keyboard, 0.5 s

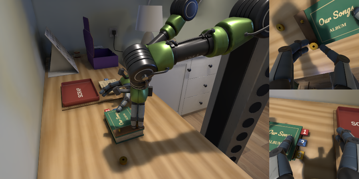R -98 371 588, -70 56 -45, -59 -9 80, 120, tips 0 -69 145, 12 68 147, -12 68 147. L 18 359 438, -1 100 -8, 11 8 99, 30, tips 0 24 146, 12 -22 147, -12 -23 146. Base. Camera 423, 1 47 88, 100 -2 0

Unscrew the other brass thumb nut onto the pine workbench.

R> x3 thumb 0 0 1 L> d1 s2 e58 middle 0 0 1
